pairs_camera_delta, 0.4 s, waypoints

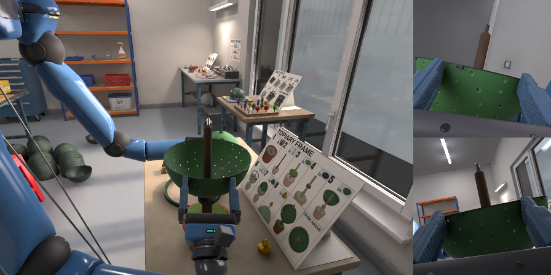R 5 103 527, -1 -80 59, 100 4 6, 94. L -5 15 737, 8 -13 -99, -100 -4 -7, 94. Base. Camera 595, 1 -92 -39

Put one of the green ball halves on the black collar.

R: position x=+0 y=+20 z=+10 rotation rx=-0.6 ry=+0.1 rz=-0.4 | L: position x=+0 y=+18 z=+8 rotation rx=+0.3 ry=+0.3 rz=-0.8 | base forward=+0 left=+0 turn_left=+0.0
